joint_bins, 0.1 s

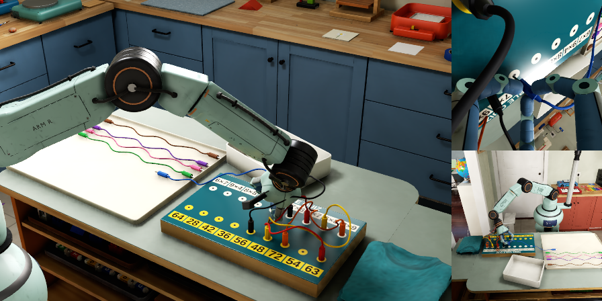R joints 52 54 68 52 69 -119, 474 -392 873, 46 45 -76, 61 46 65, 14, tips 0 -14 133, 13 8 133, -13 8 133. Torso joints 248. Base. Camera -552 -984 1669, 71 50 -49, 57 -82 -2

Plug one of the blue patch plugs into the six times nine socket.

129 129 129 132 129 125 20 128 128 128 128 128 128 128 128 128 128 128 128 128
